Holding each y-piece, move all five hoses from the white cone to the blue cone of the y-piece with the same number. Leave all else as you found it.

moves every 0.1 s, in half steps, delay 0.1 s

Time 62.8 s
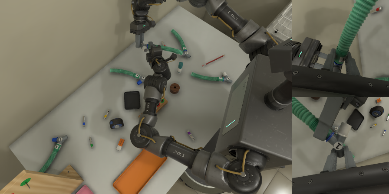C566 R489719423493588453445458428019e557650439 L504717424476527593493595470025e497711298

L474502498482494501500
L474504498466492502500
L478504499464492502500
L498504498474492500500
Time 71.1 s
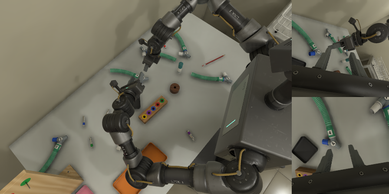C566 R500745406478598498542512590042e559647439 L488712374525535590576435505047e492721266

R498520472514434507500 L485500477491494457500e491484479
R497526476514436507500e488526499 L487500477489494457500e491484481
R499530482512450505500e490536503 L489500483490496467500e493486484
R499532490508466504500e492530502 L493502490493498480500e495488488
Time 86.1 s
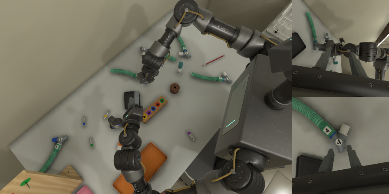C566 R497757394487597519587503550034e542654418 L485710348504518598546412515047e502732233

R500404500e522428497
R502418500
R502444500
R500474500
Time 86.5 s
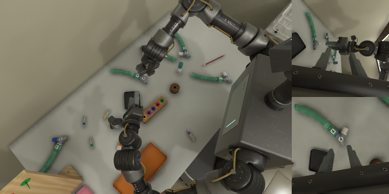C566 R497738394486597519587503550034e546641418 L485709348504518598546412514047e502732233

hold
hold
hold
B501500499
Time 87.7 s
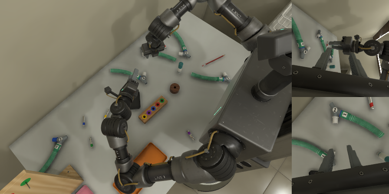C566 R507737424491597521595502530034e560641437 L484710381524518595548412504047e477732265

B517499460
R498496496 L498498494 B511500474
hold
R498496494 L498498492
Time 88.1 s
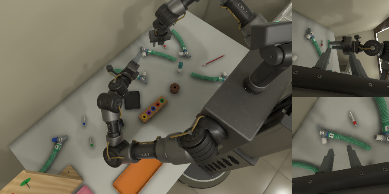C566 R515737441494597522598502517034e570641446 L488710402537518591548412498047e466732287

R500498494
hold
hold
hold
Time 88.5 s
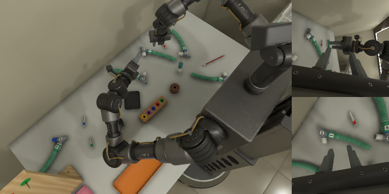C566 R515737440494597522598502517034e569641446 L488710401537518591548412498047e466732287

L502498498
hold
hold
hold
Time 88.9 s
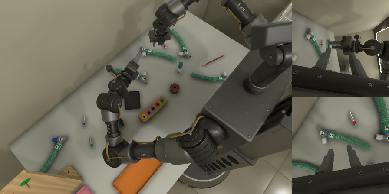C566 R515737440494597522598502517034e569641446 L488709400537518591548412498047e466732287

R491496489490512503514 L479508483495502516495
R482490475479526509500 L456516463490502533500
R470484462469540512500 L429524442485506549500
R465480454461550514500 L414530427480510561500
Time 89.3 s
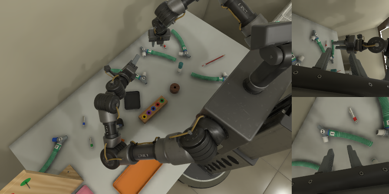C566 R513736438493598516599506509042e570642447 L484711397535525590558418501043e463727283

R461476452457554511500 L405534418476512567500
R461476450453556507500 L405536418474516567500e465406446
R461476450452556503500 L403536418470520564500e469396450
R461476450452554499500 L401534416468522562500e475390450
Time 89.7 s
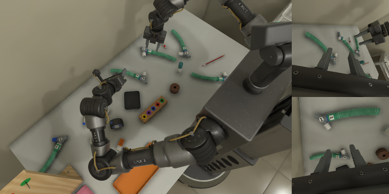C566 R506731428486599491595510469048e572647451 L465718382525552582588452504042e455711272

R459474449452552495500 L401536414466526560500e480388459
R461472450450552491500 L401536412464528558500e486394471
R461472450449550487500 L401536412461530554500e493402482
R461472450449548483500 L401536410459532552500e492410494
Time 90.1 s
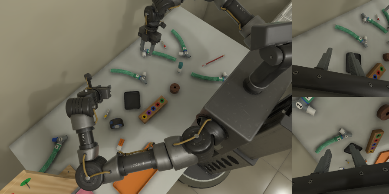C566 R497726417481591464575491435048e572655454 L445726364510576564600494493042e451689263

R461474450449544479500e490526499 L403536410457534547500e498422504
R461472450447544477500e482548493 L403538410455536543500e499428512
R461470452446542473500 L401540408452538539500e499428524
R463472452446538469500 L403540410450538535500e498434538
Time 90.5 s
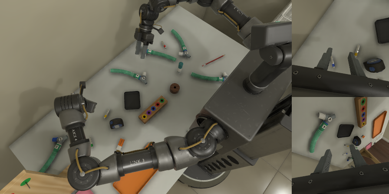C566 R489720407477577440547455424048e569663453 L424733345493592539592521466042e450672262

R461470454446534465500 L403540410448540531500e495452550
R461468454446532463500 L405544408446540525500e493480556
R463468452448528463500 L408552406447540517500e490500566
R467472456452522465500 L417556413449538509500
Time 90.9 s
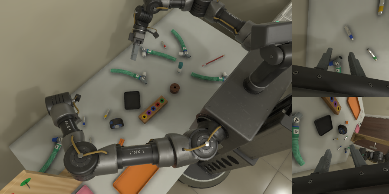C566 R481713397475555420513420441048e563674449 L404742326479597508573521435042e450662270

R474478470464516472500 L440554434462528500500
R485488483477510483500 L468548460478518495500
L491528483490508495500
L500512496
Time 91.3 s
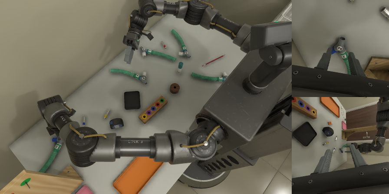C566 R475709391474538411489407464048e558681444 L390752311478597487557502418042e448666282

R502498500
R500500500500500500500 L502502502500500500500
R500500500
L500500502
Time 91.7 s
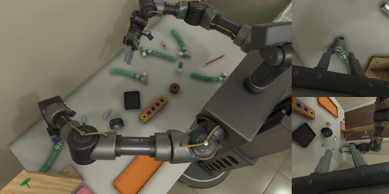C566 R475709390474537411489407465048e558681444 L390754311478597486556500417042e448667283

hold
L502512504
L506536508
L506554508
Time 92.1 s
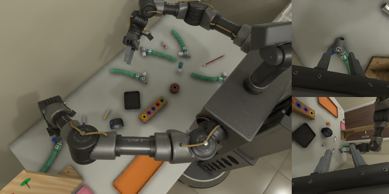C566 R475709390474537411489407465048e558681444 L390754311478597486556500417042e448667283

L504556504
L500546502
L500530500
L500516500500500500460
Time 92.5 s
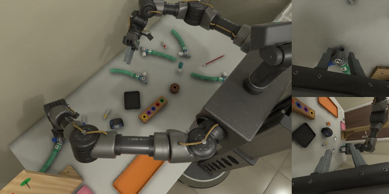C566 R475709390474537411488407465048e558681444 L391766312479597485556500417042e448675286

L500506500500500500460
L502502500500502500460
L502500500500500500472
L500500500500500500500
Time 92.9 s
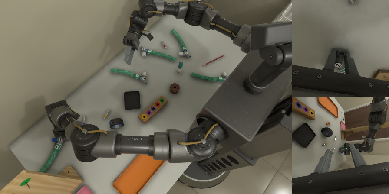C566 R475709390474537411488407465048e558681444 L391767312478597486556500417019e448675286

hold
L500484500
L500456500
L511426513502508506500
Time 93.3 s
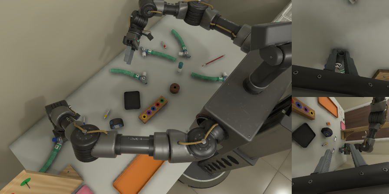C566 R475709390474537411488407465048e558681444 L391766312479597486556500417019e448673285

L532404534503522514500e507430448
L557404552505536516500
L578416563507546508500
L594434568508554500500
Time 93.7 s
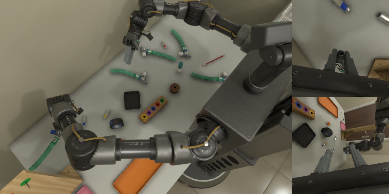C566 R475709390474537411489407465048e558681444 L399747320468594493539507408019e450661274

L602444572506560496500
L608452573506562496500
L612456573508562494500e509472485
L616458571510562497500
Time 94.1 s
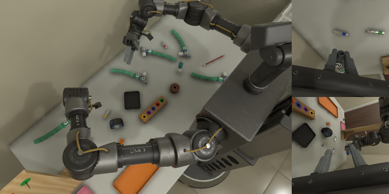C566 R475709390474537411488407465048e558681444 L420736334469594511499512401019e452655269

L616460573512564497500
L616462571512564499500
L616464571514564501500
L620466573514562503500e501482518
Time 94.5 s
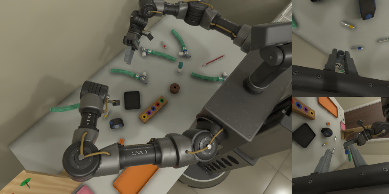C566 R475709390474537411488407465048e558681444 L444727349479593531456519412019e452652269

L620468573516562505500e500482526
L620468571518560507500
R500500500 L620470571519558509500
L606474563517552509500
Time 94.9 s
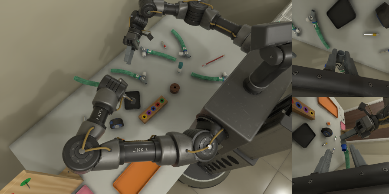C566 R475709390474537411489407465048e558681444 L465721361490588545426524437019e452649273

L583480549514540507500
L552488531510524503500
L523494513506510500500
Le502494498
